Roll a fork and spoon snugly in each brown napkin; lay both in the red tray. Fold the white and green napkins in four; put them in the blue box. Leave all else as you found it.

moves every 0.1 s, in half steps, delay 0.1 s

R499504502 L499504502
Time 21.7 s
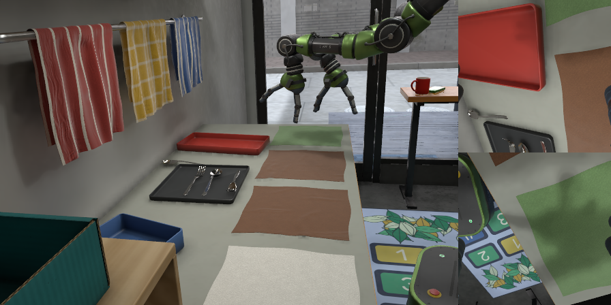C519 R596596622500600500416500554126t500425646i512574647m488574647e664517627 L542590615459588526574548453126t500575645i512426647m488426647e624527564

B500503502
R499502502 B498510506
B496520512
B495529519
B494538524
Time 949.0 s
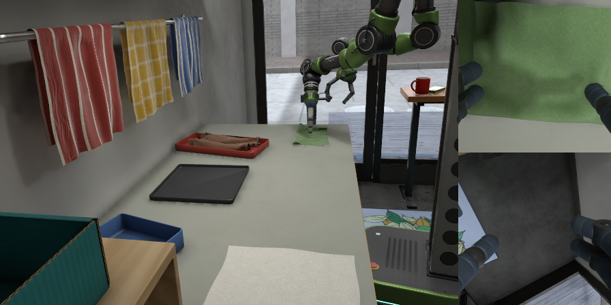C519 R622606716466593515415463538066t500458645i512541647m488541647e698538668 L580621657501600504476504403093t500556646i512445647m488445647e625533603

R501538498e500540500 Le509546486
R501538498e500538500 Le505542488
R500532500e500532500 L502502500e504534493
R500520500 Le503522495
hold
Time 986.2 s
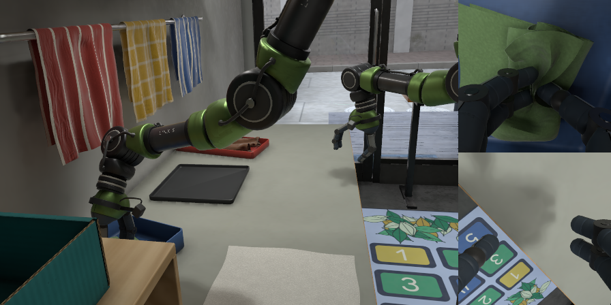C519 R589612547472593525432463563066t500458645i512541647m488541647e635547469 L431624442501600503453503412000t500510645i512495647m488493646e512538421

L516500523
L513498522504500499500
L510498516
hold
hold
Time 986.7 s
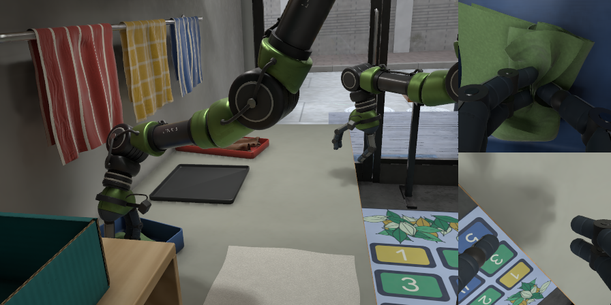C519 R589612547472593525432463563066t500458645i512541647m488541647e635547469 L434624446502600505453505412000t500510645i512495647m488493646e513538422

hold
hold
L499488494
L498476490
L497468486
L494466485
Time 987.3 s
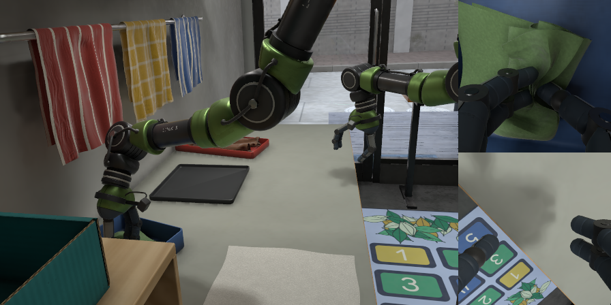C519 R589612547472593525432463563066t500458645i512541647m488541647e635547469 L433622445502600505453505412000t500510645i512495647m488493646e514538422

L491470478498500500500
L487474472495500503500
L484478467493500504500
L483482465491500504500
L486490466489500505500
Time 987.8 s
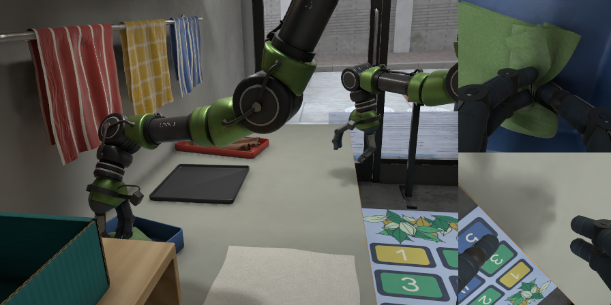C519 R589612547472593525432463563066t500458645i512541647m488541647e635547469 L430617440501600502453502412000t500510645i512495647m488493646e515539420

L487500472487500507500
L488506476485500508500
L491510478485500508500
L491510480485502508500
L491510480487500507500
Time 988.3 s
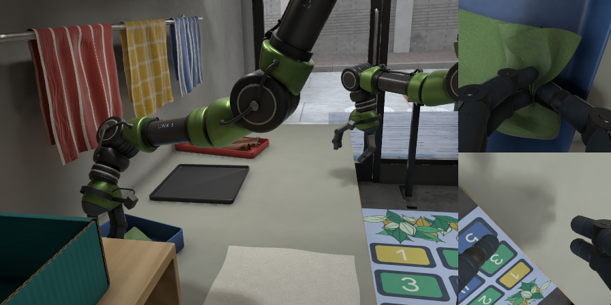C519 R589612547472593525432463563066t500458645i512541647m488541647e635547469 L427617435497600493453492412000t500510645i512495647m488493646e514539420

L494506485491500506500
hold
hold
hold
hold
L501506498493500504500
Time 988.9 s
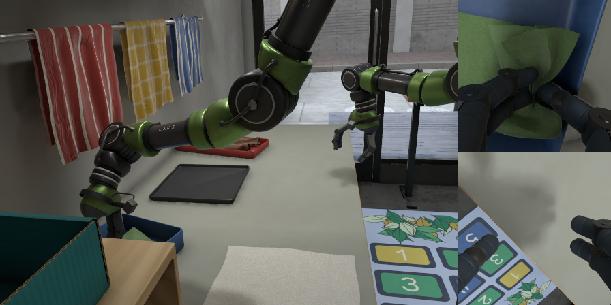C519 R589612547472593525432463563066t500458645i512541647m488541647e635547469 L426618432493599488453486413000t500510645i512495647m488493646e513538420

L499514496485500508500
L499518494480500511500
L499520494480500511500
L501520494483500508500
L499518496489500507500
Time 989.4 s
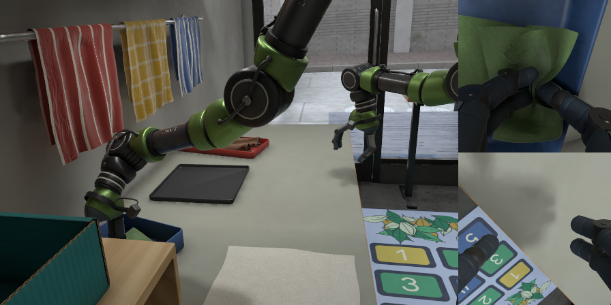C519 R589612547472593525432463563066t500458645i512541647m488541647e635547469 L426622431488597478454475415000t500510645i512495647m488493646e511537423

L499516496493500506500
L501514496495500503500
L501510498
hold
hold
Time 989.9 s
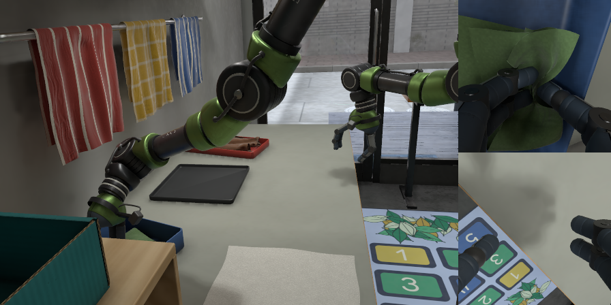C519 R589612547472593525432463563066t500458645i512541647m488541647e635547469 L425625431486595473455470416000t500510645i512495647m488493646e508535425

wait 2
L502494500505500497500t500487494i500511495m500510496
L502490501509500496500t500493497i500504497m500504498
L505488503513500495500t500503499i500493499m500495500
L505490503513500495500t500503500
L505494505513500493500t500510500i500487500m500489500
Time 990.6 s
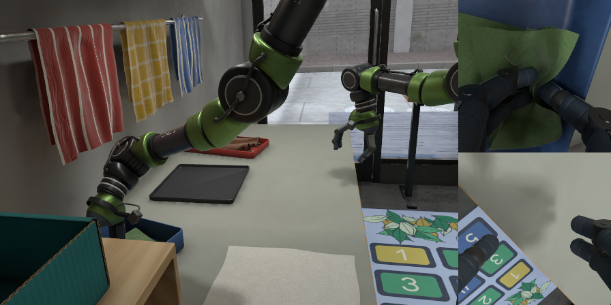C519 R589612547472593525432463563066t500458645i512541647m488541647e635547469 L425624431488596477454474415000t500510645i512494646m488491646e509536424

L505496505511500493500t500506501i500493501m500494501
L503498505511500493500t500509501i500491501m500492501
L503498505513500493500t500504500i500495500
L503498503513500495500t500506500i500493500m500494500
L505498503513500495500t500504500
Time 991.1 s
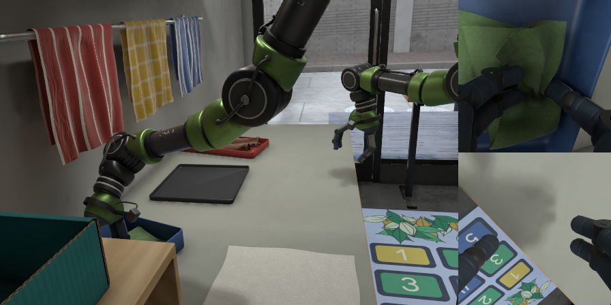C519 R589612547472593525432463563066t500458645i512541647m488541647e635547469 L426624432492599485453483413021t500520646i512482647m488482647e510537422

hold
Lt500503500m500498500
L502500500t500503500
hold
hold
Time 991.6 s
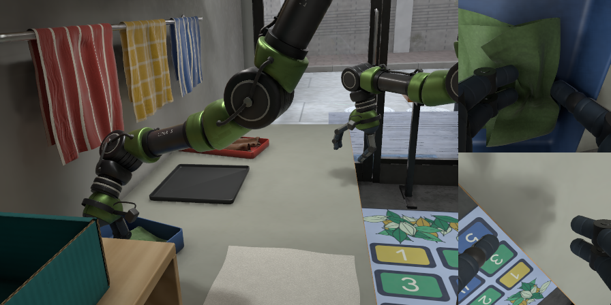C519 R589612547472593525432463563066t500458645i512541647m488541647e635547469 L427624433495599491453489412029t500524645i512477647m488477647e511537421

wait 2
L502500501501500498500t500504501i500498500m500497500
L505500503503500497500t500507501i500495500m500495500
L505500505505500497500t500507501
L505500505t500507500i500496500m500496500
L505502505506500499500t500507500i500496500m500496500
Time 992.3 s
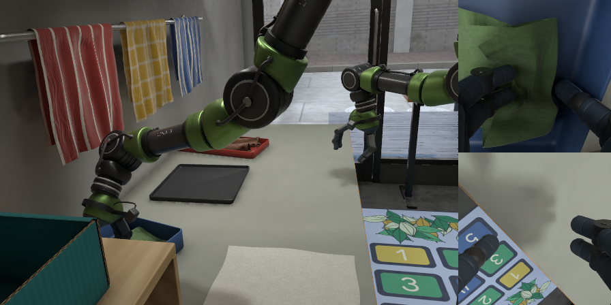C519 R589612547472593525432463563066t500458645i512541647m488541647e635547469 L427624434496600492453491412038t500529646i512474647m488474647e511537421

L505502505505500497500t500507499i500496500m500496500
L505502505505500497500t500506499i500496500m500496500
L503500505505500497500t500507499i500495500m500495500
L506500507506500499500
L506500507506500499500t500506500i500495500m500494500
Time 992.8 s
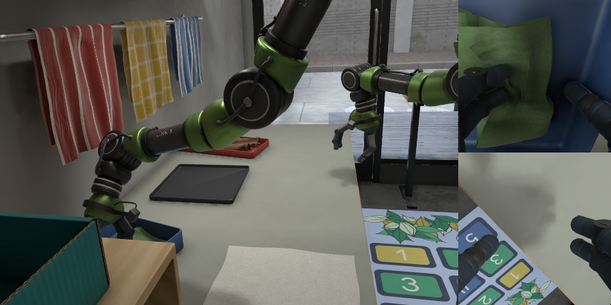C519 R589612547472593525432463563066t500458645i512541647m488541647e635547469 L428624435498600495453495412051t500537645i512469647m488469647e511537421

L505500505505500497500m500496500
L505500505505500497500t500502501i500495500m500494500
L506500507t500499501i500496500m500496500
L506500507504500499500
Lt500498500
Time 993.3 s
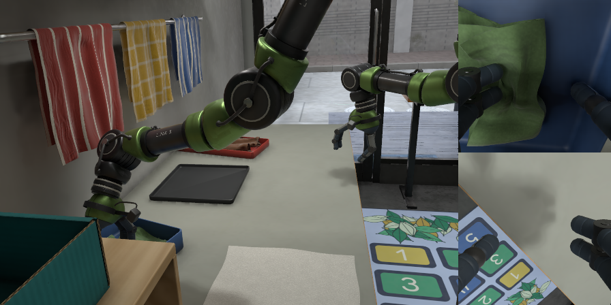C519 R589612547472593525432463563066t500458645i512541647m488541647e635547469 L429625437500600499453499412062t500542645i512463646m488462647e511537421

hold
L502498500502500500500
hold
hold
hold
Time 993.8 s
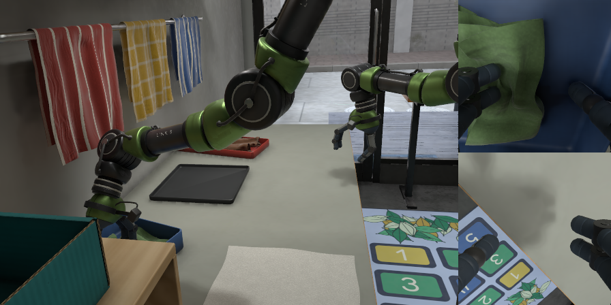C519 R589612547472593525432463563066t500458645i512541647m488541647e635547469 L429625437500600500453500412061t500540646i512462646m488461647e511538420

L502490500t500501500i500498500m500499500
L503480497t500502500i500497500m500498500
L503472495
L507466494t500504500i500496500m500496500
L518456496503500497500t500503500
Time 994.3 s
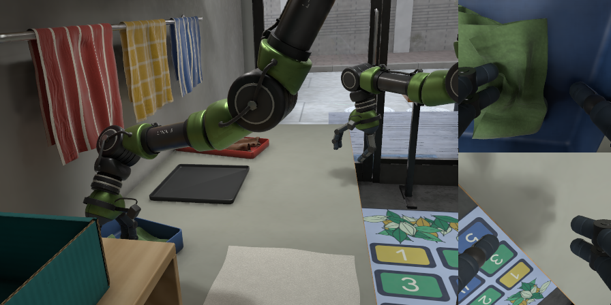C519 R589612547472593525432463563066t500458645i512541647m488541647e635547469 L429622437500600500453500412065t500542645i512459646m488460647e513538420

L534446498507500496500t500504500i500496500m500496500
L545438498509500496500t500503500i500497500m500496500
L551434498509500494500t500504500i500496500m500496500
L553434498511500493500t500504500i500496500m500496500
L549438499511500493500m500497500
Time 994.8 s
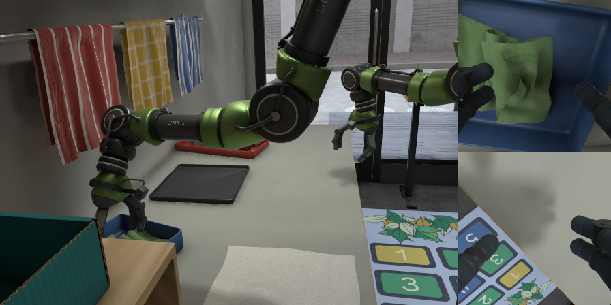C519 R589612547472593525432463563066t500458645i512541647m488541647e635547469 L436610437502600505453506412075t500547646i512455647m488455647e521542416

L537456499
L520474499
hold
hold
hold
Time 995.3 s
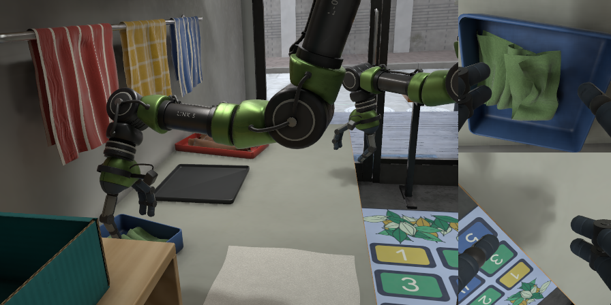C519 R589612547472593525432463563066t500458645i512541647m488541647e635547469 L442603437505599509453511412079t500549646i512452647m488453647e527545413

L490516509498500500500t500496500i500504500m500504500
L481534517497500503500t500491500i500509500m500509500
L474548522t500498500i500502500m500502500
L471552523495500503500t500494500i500505500m500505500
L471552525495500503500t500494500i500506500m500506500
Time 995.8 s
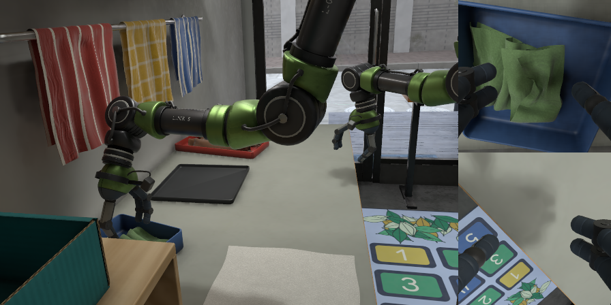C519 R589612547472593525432463563066t500458645i512541647m488541647e635547469 L439609439504600508453509412069t500544646i512457647m488458647e524543415

L471552525495500503500t500488500i500512500m500512500
L480546519t500488500i500512500m500512500
L486540511497500503500t500496500i500503500m500503500
L491534506t500491498i500507499m500507499
L495532503497500503500t500499500i500501500m500501500
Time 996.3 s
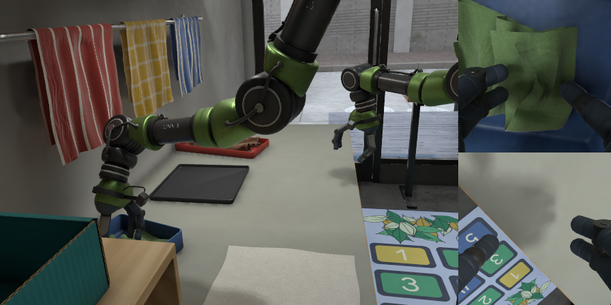C519 R589612547472593525432463563066t500458645i512541647m488541647e635547469 L434619443503600504453505412047t500532646i512468647m488468647e516540420

L497524503t500493499i500505499m500505499
L500518502t500500501i500502501m500502501
L500512500t500496500i500503500m500504500
L500508500t500492498i500506499m500507499
L502508500i500507499
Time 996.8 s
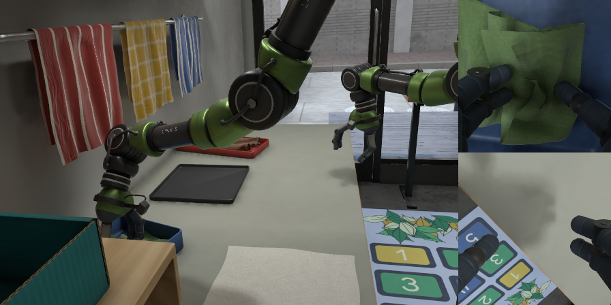C519 R589612547472593525432463563066t500458645i512541647m488541647e635547469 L433624444502600503453504412037t500527645i512472647m488473647e513538422

L502508500t500495499i500505499m500504499
L502506500i500502500
Lt500501501
Li500499501m500500501
Lt500502501m500499501
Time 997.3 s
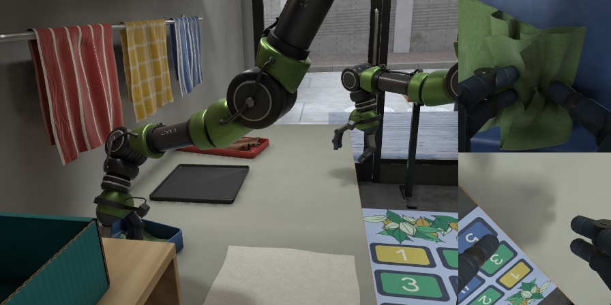C519 R589612547472593525432463563066t500458645i512541647m488541647e635547469 L433625444502600503453504412026t500521644i512478645m488478645e512538422

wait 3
L502502500
Lt500497501i500503501m500502501
L501502498i500504501m500503501
L501500494t500496500i500504500
L498500492t500495500i500506500m500504501
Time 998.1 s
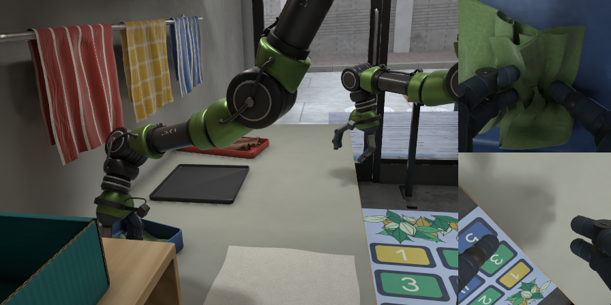C519 R589612547472593525432463563066t500458645i512541647m488541647e635547469 L433626444502600503453504412025t500521646i512479647m488480646e512538422

L498500492t500494500i500506500m500505500
L499500494m500506500
L499500494t500494500i500506500m500506500
L498500492t500494500i500506500m500506500
L498500492t500494499i500506499m500507499
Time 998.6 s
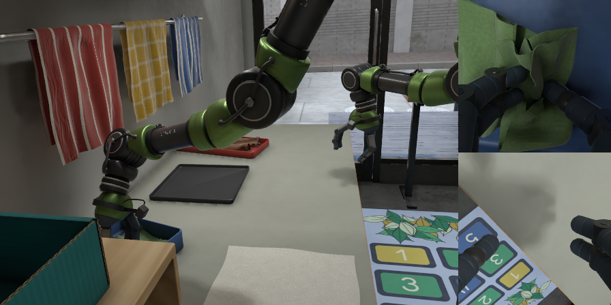C519 R589612547472593525432463563066t500458645i512541647m488541647e635547469 L432626443502600503453504412013t500515646i512485647m488484647e512538422

L498498492t500494499i500507499m500507499
L498498492t500494499i500507499m500507499
L498500492m500507500
L499500494t500495500i500506500m500506500
Lt500499499i500506499m500507499
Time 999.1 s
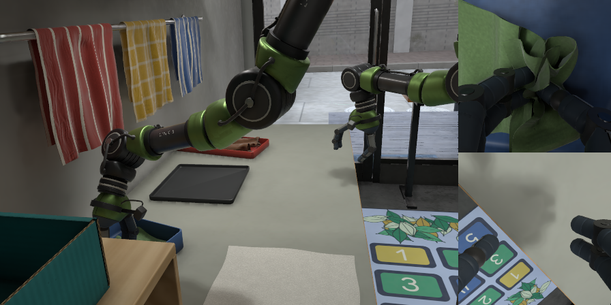C519 R589612547472593525432463563066t500458645i512541647m488541647e635547469 L431626441502600503453504412001t500509646i512492647m488490648e512538421

Lt500499499i500507499m500503498
Lt500494498i500505498m500506498
L501500498t500487495i500508496m500510496
L501500498t500482492i500512494m500514494
Lt500482491i500513493m500515493
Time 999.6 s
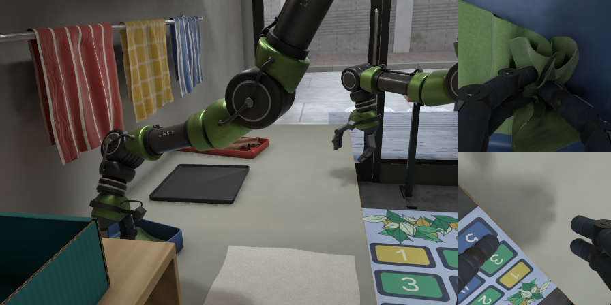C519 R589612547472593525432463563066t500458645i512541647m488541647e635547469 L431625441502600503453504412000t500510646i512494648m488492648e512538421

L501494498
L501488496
L499484496
L499480494
L499480496
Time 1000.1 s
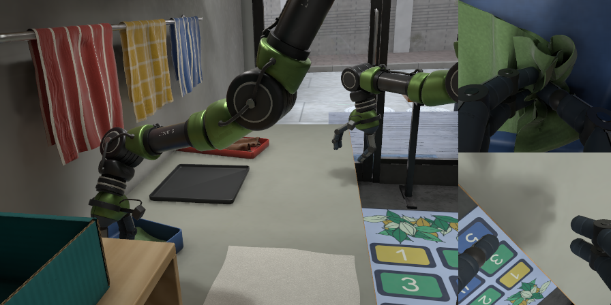C519 R589612547472593525432463563066t500458645i512541647m488541647e635547469 L431625441502600503453504412000t500509646i512495647m488494647e512538421

L499480496
L499484496
hold
hold
L502498500
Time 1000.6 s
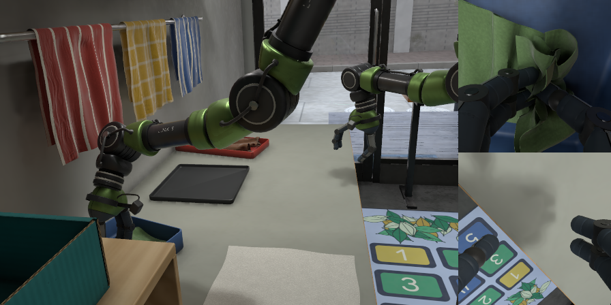C519 R589612547472593525432463563066t500458645i512541647m488541647e635547469 L430621440502600503453504412000t500508645i512495647m488495646e513539420

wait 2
L498486492505502497500
L494474485513502495500
L491464478517500492500
L490460476519500492500
L490460476519500492500
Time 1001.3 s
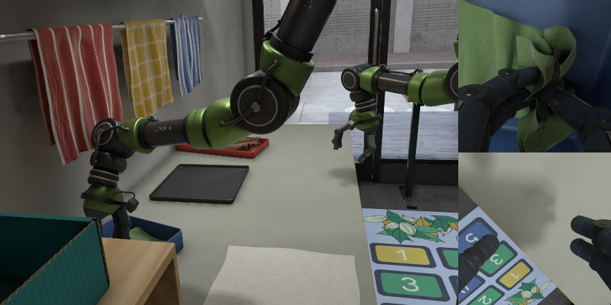C519 R589612547472593525432463563066t500458645i512541647m488541647e635547469 L430618438504600508453509412000t500508645i512495647m488495646e514539418

L493460477518500490500
L493464477518500490500
L493466479518500490500
L493470481518500490500
L493472481518500490500
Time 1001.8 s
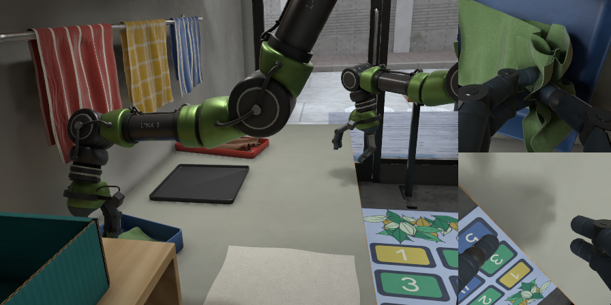C519 R589612547472593525432463563066t500458645i512541647m488541647e635547469 L428610434511597521454524415000t500508645i512495647m488495646e512539414

L493472481519500492500
L493470481519500492500
L493470479519500492500
L493472481519500492500
L497480486513500493500
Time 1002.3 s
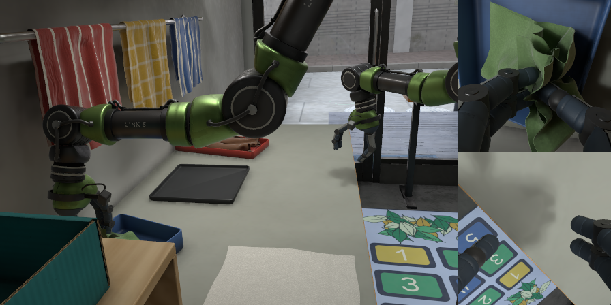C519 R589612547472593525432463563066t500458645i512541647m488541647e635547469 L426605431517593532456537418000t500508645i512495647m488495646e509538411

hold
hold
hold
hold
L505506505497500503500
L507516511493500504500
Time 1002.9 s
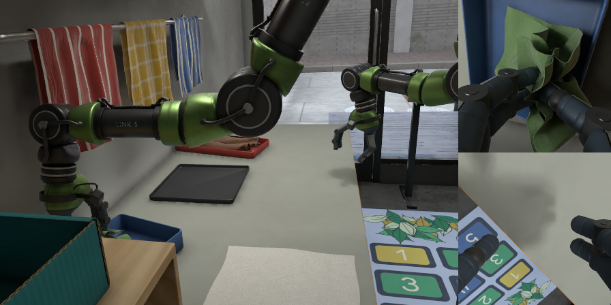C519 R589612547472593525432463563066t500458645i512541647m488541647e635547469 L425602429521590539458544421000t500508645i512495647m488495646e507537409

L510524516491500506500
L513526520489500507500
L515526519489500507500
L515526519489500507500
L513526520491500504500
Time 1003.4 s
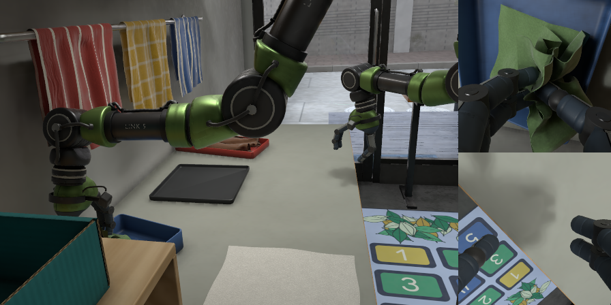C519 R589612547472593525432463563066t500458645i512541647m488541647e635547469 L427607432518593533456538419000t500508645i512495647m488495646e509538411

L514526523493500504500
L514524523493500504500
L516524525493500504500
L518524524493500504500
L518524524493500504500
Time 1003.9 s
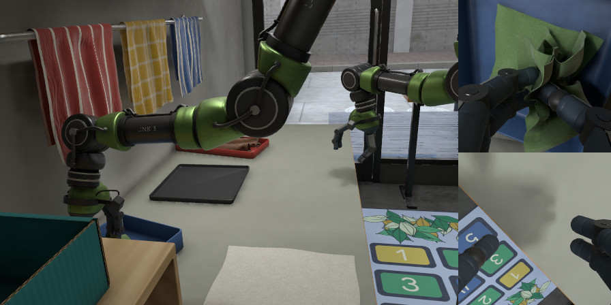C519 R589612547472593525432463563066t500458645i512541647m488541647e635547469 L429613436515595528455531416000t500508645i512495647m488495646e511539414

L516522523493500506500
L513522522493500506500
L513522520493500504500
L513520520493500504500
L513518520493500504500
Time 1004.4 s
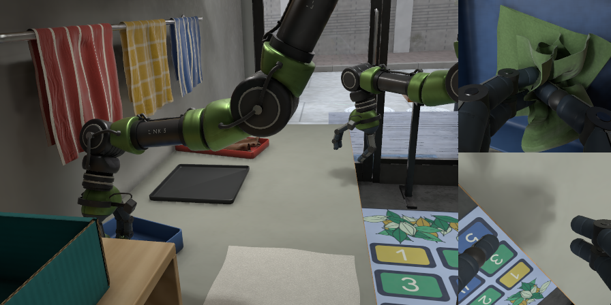C519 R589612547472593525432463563066t500458645i512541647m488541647e635547469 L432617441512597523454526415000t500508645i512495647m488495646e513539416

L512518518495500503500
L509514512497500503500
L506506507
hold
hold
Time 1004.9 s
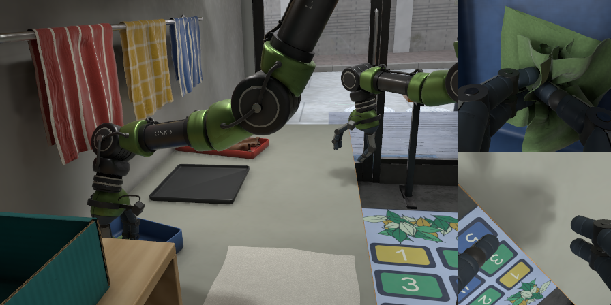C519 R589612547472593525432463563066t500458645i512541647m488541647e635547469 L434621444510598519454521414000t500508645i512495647m488495646e514539418

hold
L505502505496500501500
L509506512493500504500
L512508518491500504500
L512510518489500507500
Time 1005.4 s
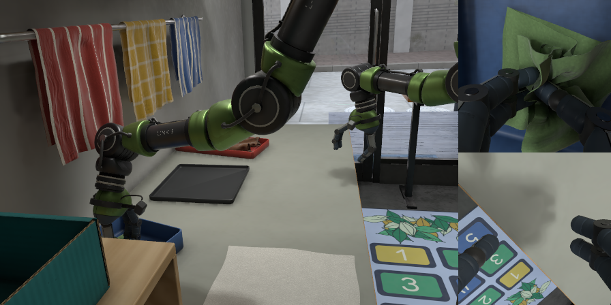C519 R589612547472593525432463563066t500458645i512541647m488541647e635547469 L435622445509598517453519414000t500508645i512495647m488495646e514539419

L509510512487500507500
L506508507487500507500
L502508501487500507500
L502508500487500507500
L502510500485500508500
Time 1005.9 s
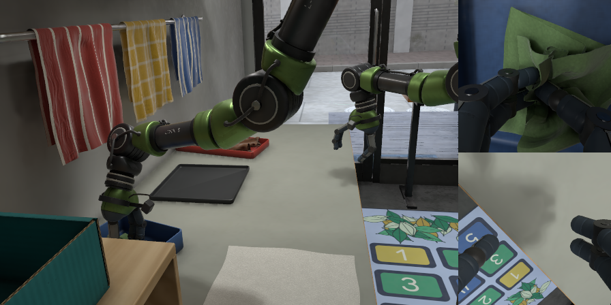C519 R589612547472593525432463563066t500458645i512541647m488541647e635547469 L436624447504600508453509412000t500508645i512495647m488495646e515539421

L502510500485500508500
hold
Lm500512495
L502500501t500489494i500508496m500508496
L505500503t500497498i500500499m500501499
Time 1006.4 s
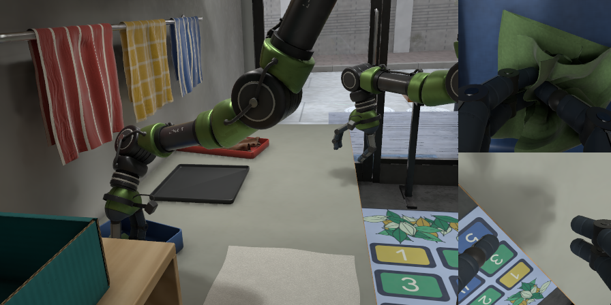C519 R589612547472593525432463563066t500458645i512541647m488541647e635547469 L436626447500600500453500412000t500508645i512495647m488495646e514538423

L505502505t500506500i500491500m500492500
L506500507t500504500i500494500m500495500
L504500507t500510500i500488500m500489500
L503498505i500495500m500495500
L505498505t500511500i500493500m500492500
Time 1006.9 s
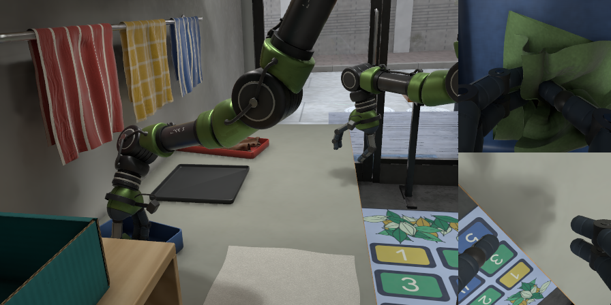C519 R589612547472593525432463563066t500458645i512541647m488541647e635547469 L436626448500600500453500412010t500514645i512487646m488487646e515538424

L505498505t500509501
L505500505t500510500i500495500m500494500
L503500505t500509500i500494500m500494500
L503500505t500508500
L503498505t500507500i500494500m500495500
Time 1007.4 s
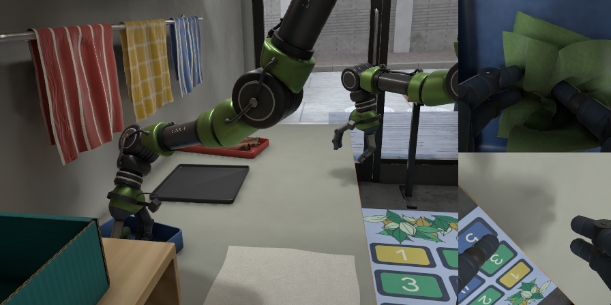C519 R589612547472593525432463563066t500458645i512541647m488541647e635547469 L437626450500600500453500412030t500527645i512480646m488479646e515538424

L505498505
Lt500504500i500501500m500500501
Lt500495500i500505500m500504500
L502498501t500488498i500509498m500508498
Lt500483496i500511497m500512496
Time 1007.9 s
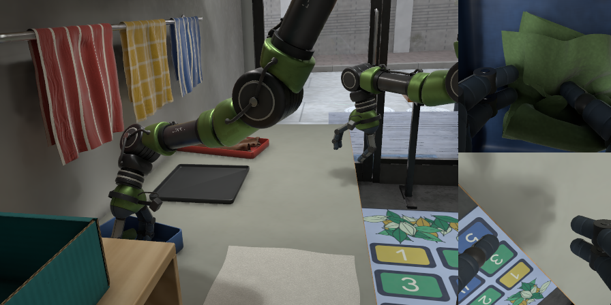C519 R589612547472593525432463563066t500458645i512541647m488541647e635547469 L438626450500600500453500412035t500531645i512478646m488478647e515538425

Lt500487497m500509497
Lt500495499i500504499m500505499
Lt500501501i500501501m500500501
Lt500503502i500499502m500499502
Lt500504502m500498502
